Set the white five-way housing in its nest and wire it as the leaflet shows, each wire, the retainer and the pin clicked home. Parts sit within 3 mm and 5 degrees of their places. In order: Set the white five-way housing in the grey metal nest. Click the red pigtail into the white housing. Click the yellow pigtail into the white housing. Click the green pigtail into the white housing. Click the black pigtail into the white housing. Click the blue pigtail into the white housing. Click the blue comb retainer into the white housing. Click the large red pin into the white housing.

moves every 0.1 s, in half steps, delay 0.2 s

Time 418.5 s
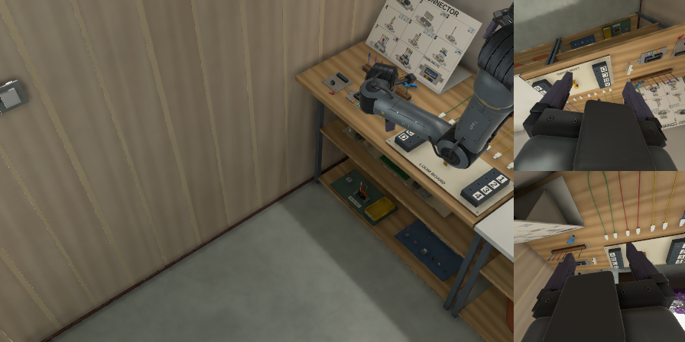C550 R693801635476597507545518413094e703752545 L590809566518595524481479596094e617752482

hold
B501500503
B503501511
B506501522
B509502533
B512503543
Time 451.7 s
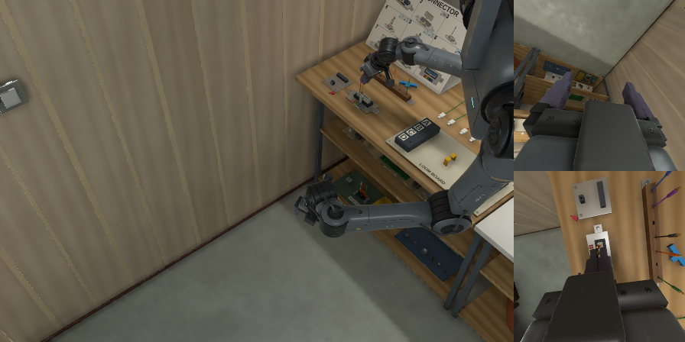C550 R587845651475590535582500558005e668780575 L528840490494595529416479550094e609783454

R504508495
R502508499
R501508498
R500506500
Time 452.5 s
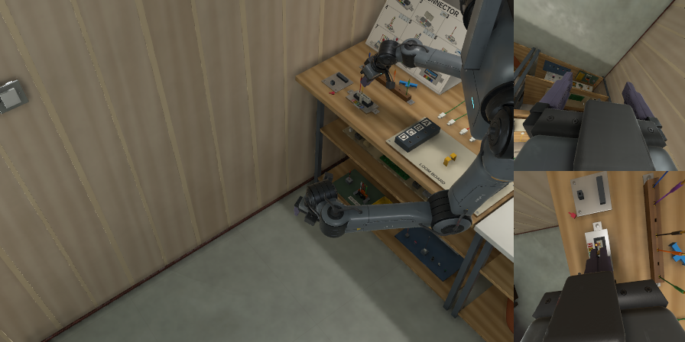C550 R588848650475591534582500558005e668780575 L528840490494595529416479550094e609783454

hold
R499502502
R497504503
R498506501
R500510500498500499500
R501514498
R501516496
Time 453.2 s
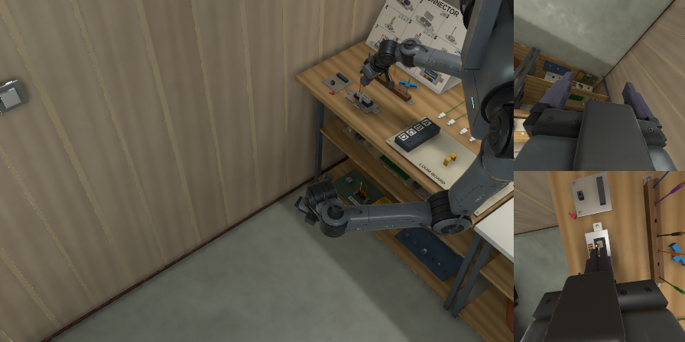C550 R587848651475591534582500558005e667780575 L528840490494595529416479550094e609783453

R504518493499500498500
hold
R504518493
hold
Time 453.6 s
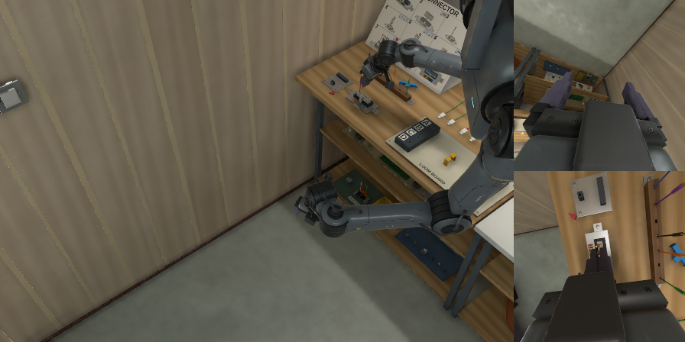C550 R587848651475591535582500558005e668780575 L528840490494595529416479550094e609783453

hold
R503512497
R502506499498500499500
R501502498
R500498500
R500496500
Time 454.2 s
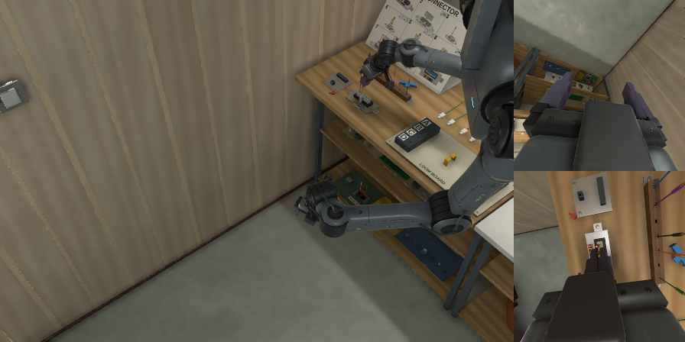C550 R587848651475591534582500558005e668780575 L528840490494595529416479550094e609783453

hold
hold
hold
R500502500
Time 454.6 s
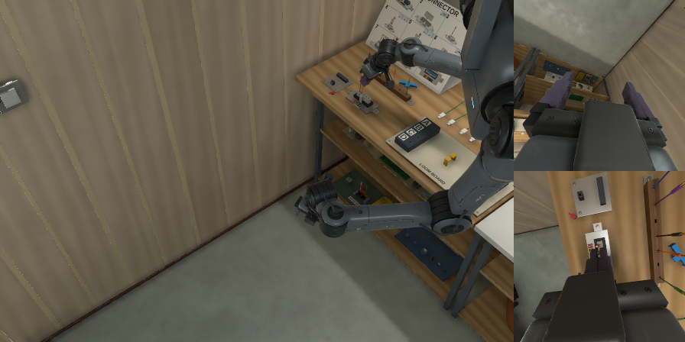C550 R587847651476591534582500558005e667780575 L528840490494595529416479550094e609783454

R500506500500500500513
hold
hold
hold
hold
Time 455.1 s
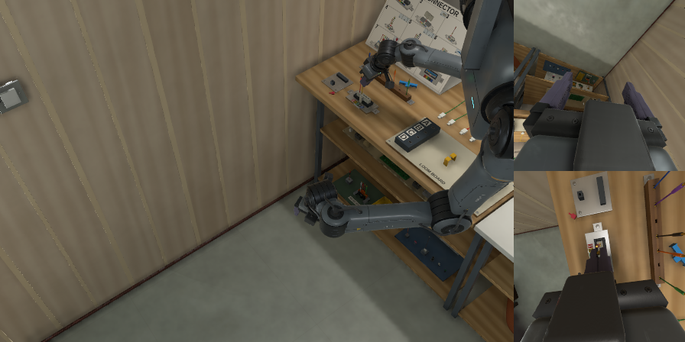C550 R587848651476591534582500558005e667780575 L528840490494595529416479550094e609783454

hold
R501498498
R512486489
R524474480
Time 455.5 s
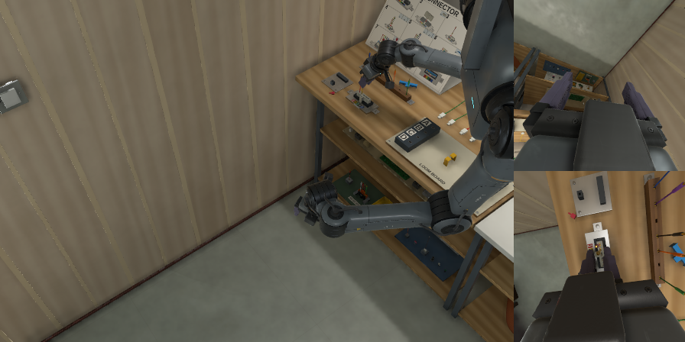C550 R587848651476591534582500558018e667780575 L528840490494595529416479550094e609783454

R540476482502500501500
R557484491
R575490500503500503500
R590494507505500504500
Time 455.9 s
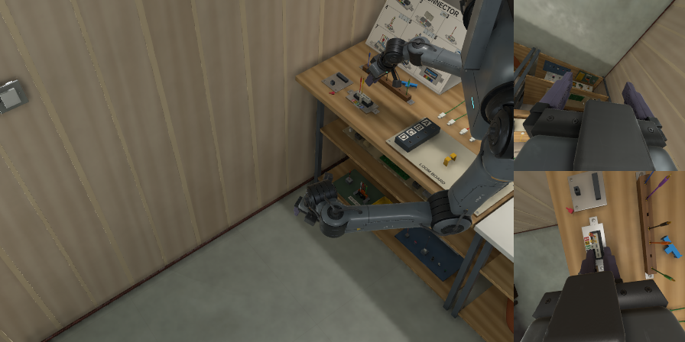C550 R594843648475590535582500558018e672779570 L528840489494595529416479550094e609783454

R597498509505500504500
R595498510505500504500e555466474
R589498509505500504500e552466477
R581500508505500504500
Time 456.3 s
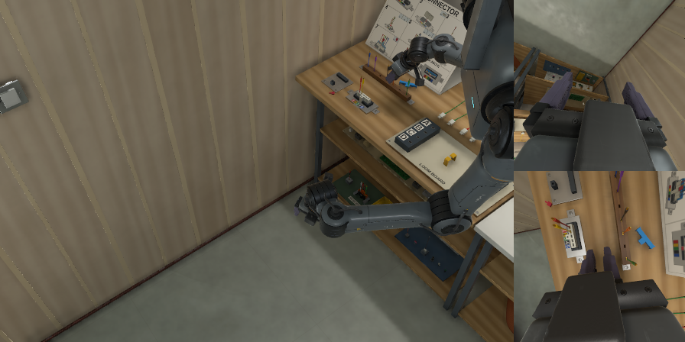C550 R617842649473588538582500558018e685772562 L528840490494595529416479550094e609783453

R557510506
R530518502
R510514501
hold
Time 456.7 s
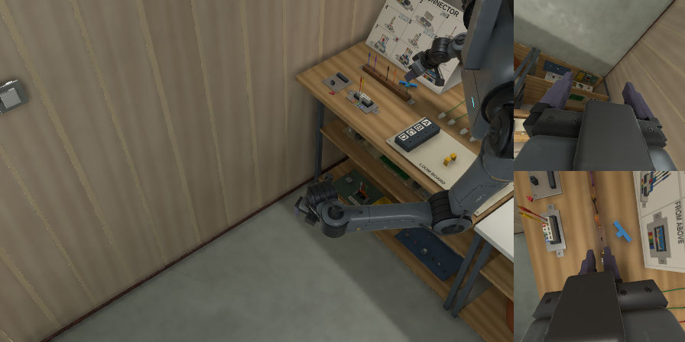C550 R630844651471587540582500558018e691768559 L528840490494595529416479550094e609783453

hold
R500500500
R500502500
R500516500
R500530500
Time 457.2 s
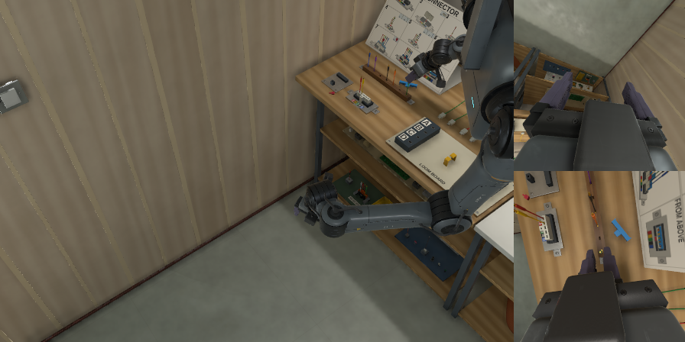C550 R630845651471587541582500558018e691768559 L528840490494595529416479550094e609783453

R500532500
R500530500
R502518501
hold
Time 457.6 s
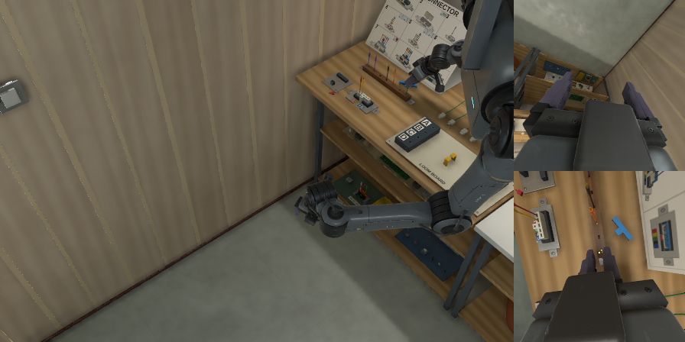C550 R630851651471587540582500558018e690769559 L528840490494595529416479550094e609783453

R500500500
R500500500500500500482
hold
hold
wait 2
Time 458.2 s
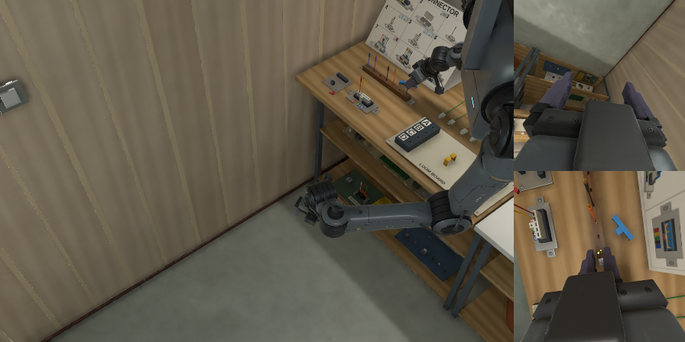C550 R630852651471587540582500558018e689770559 L528840490494595529416479550094e609783453

hold
hold
hold
R500496500
R500480500
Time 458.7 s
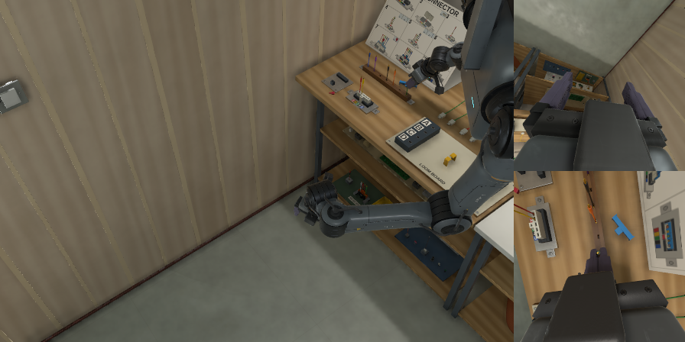C550 R630852651471587540582500558005e689770559 L528840490494595529416479550094e609783453

R498464499
R490460499
R477466502
R458476503
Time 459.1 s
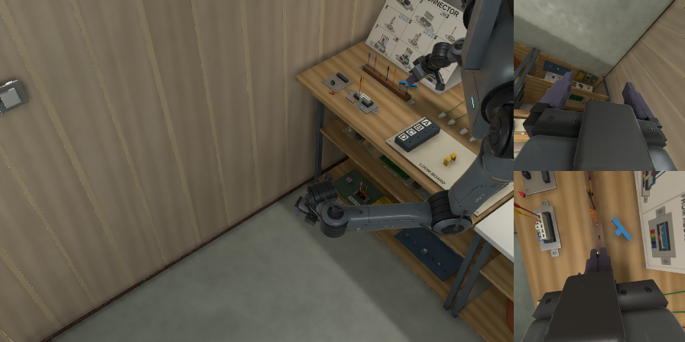C550 R629846650471587540582500558005e691769559 L528840490494595529416479550094e609783453

R439486503
R420494502
R408498501
R406498502
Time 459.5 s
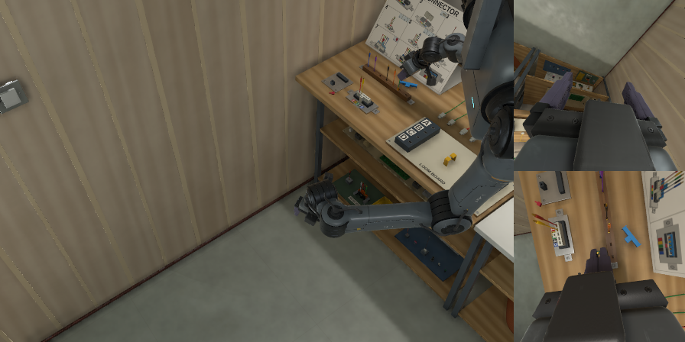C550 R619842651471587540582500558005e688771561 L528840490494595529416479550094e609783453

R410498501
R421500498
R436504492
R454508487
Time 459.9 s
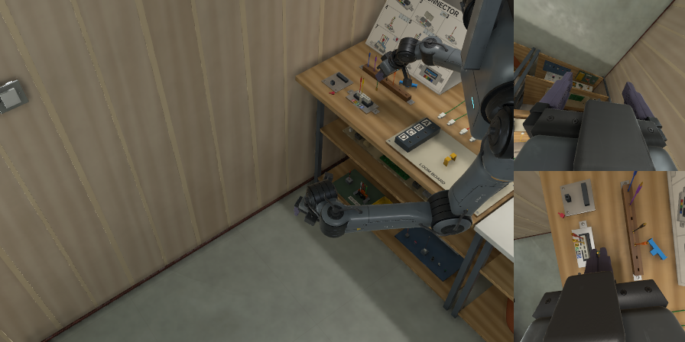C550 R599842651471587540582500558005e678777566 L528840490494595529416479550094e609783453

R469508485
R484506489
hold
hold
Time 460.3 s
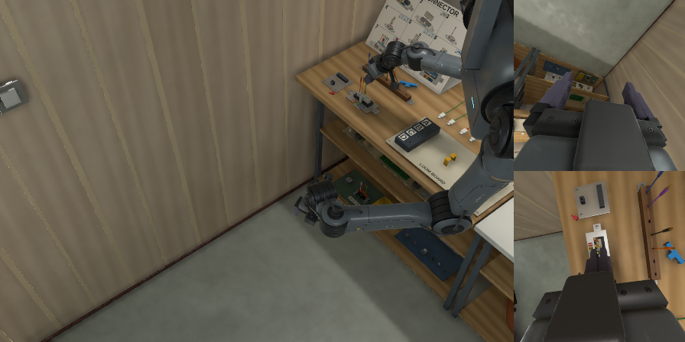C550 R589843648471587540582500558005e673779569 L528840489494595529416479550094e609783453

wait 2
R501502498
R501506498
R500508500
R499510502
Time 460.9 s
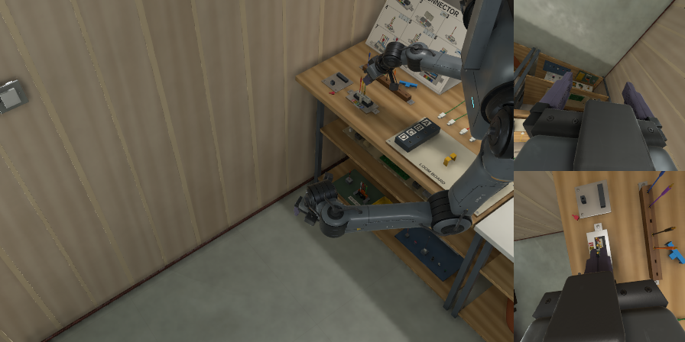C550 R589844648471587540582500558005e673779569 L528840490494595529416479550094e609783453

R500512500
R501512498
R500510500
R500510500
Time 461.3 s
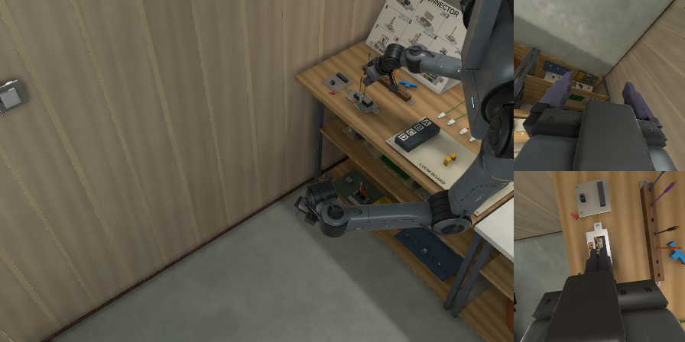C550 R589846648471587541582500558005e673779570 L528840490494595529416479550094e609783453

R500508500
R498506499
hold
R500500500
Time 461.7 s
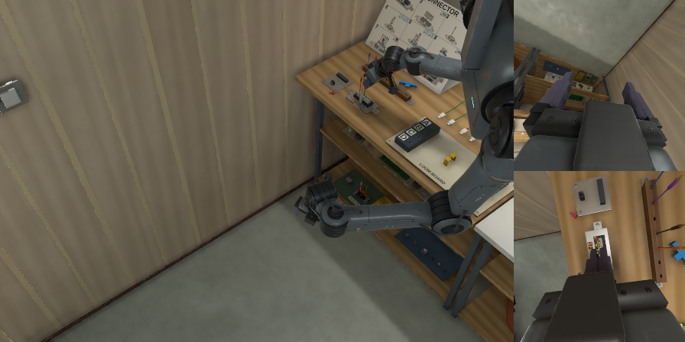C550 R589848648471587541582500558005e672779570 L528840490494595529416479550094e609783453

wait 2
R501504498
R501508498
R503512497
R504514495499500498500
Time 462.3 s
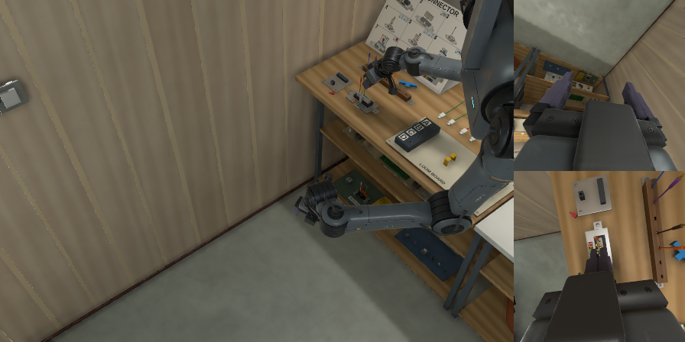C550 R589848648471587541582500557005e672779570 L528840490494595529416479550094e609783453

R504516495497500497500
hold
R504516495
hold
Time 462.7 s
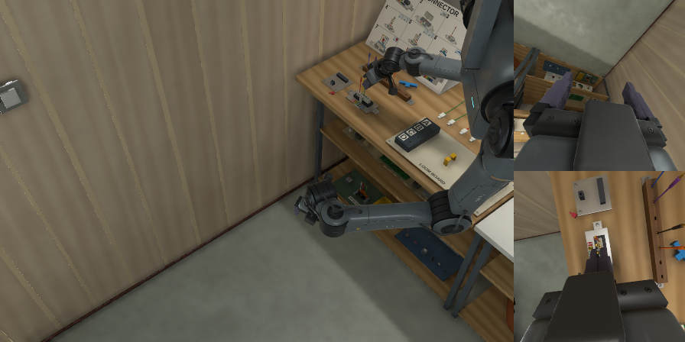C550 R589849648471587541582500557005e672779570 L528840490494595529416479550094e609783453

hold
R501510496
R501504498500500500500
R501500498
R500496500
R500494500
hold
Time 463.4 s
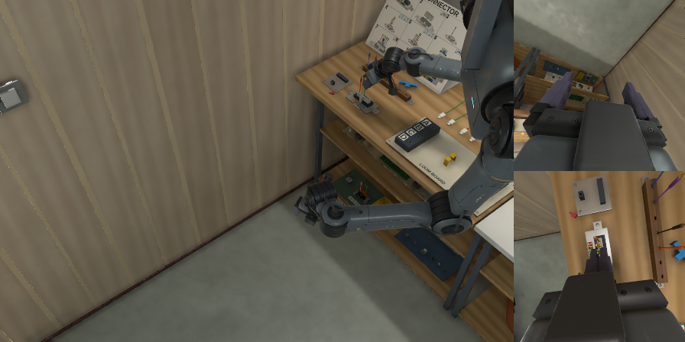C550 R589849648471587541582500557005e672779570 L528840490494595529416479550094e609783453

hold
R500500500
hold
R500504500
R500506500500500500513
